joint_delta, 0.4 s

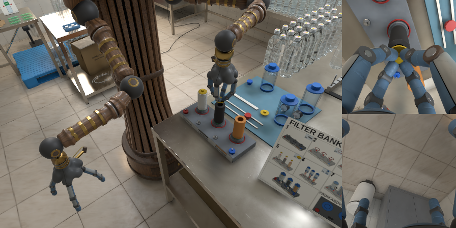R joints -16 58 89 88 -57 -90 -62, 625 -554 -8, 0 0 -100, 99 -17 0, 195, tips 0 -110 179, 109 0 179, 0 109 179, -109 0 179. L joints 47 86 -92 110 85 -89 5, 643 193 217, 0 1 -100, -53 85 1, 11, tips 0 16 178, 16 0 178, 0 -14 178, -15 0 178. Torso joints 445. Base. Camera 1322 -325 924, -68 26 -69, 43 90 -8

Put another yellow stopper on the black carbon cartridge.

R501500500499500500500500m500500500 L500492493500487507500489t500493496i489500494m500511494r511500494 B500500500
